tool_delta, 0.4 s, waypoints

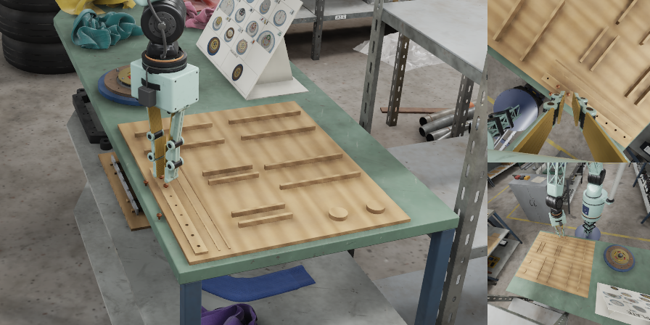R -133 854 1451, 0 100 0, 78 0 -63, 20. Base. Camera 919, 2 50 87, 100 -4 0

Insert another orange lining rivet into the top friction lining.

R503498527500500500500 B500500500
